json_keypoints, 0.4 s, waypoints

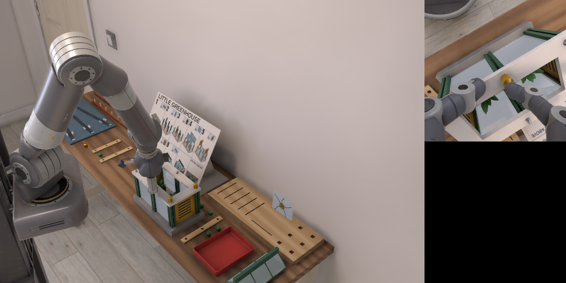R 389 102 1002, 5 26 -96, 17 95 27, 23, tips 0 -24 175, 30 123 159, 0 22 175, -30 124 157. Camera 189 -1141 2026, 27 78 -57, 94 -34 -2
{"arm": {"points": [382.4, 69.8, 1117.3, 385.2, 80.9, 995.9, 392.6, 122.1, 1007.7], "thumb": [0.0, -24.3, 175.4], "index": [30.3, 122.7, 158.9], "middle": [0.0, 22.4, 174.7], "ring": [-30.3, 124.3, 157.2]}}

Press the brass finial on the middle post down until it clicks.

{"arm": {"points": [382.9, 72.8, 1110.5, 384.1, 79.2, 988.5, 392.3, 123.4, 999.7], "thumb": [0.0, -24.1, 175.3], "index": [30.3, 124.0, 157.6], "middle": [0.0, 24.6, 182.6], "ring": [-30.3, 124.0, 157.5]}}
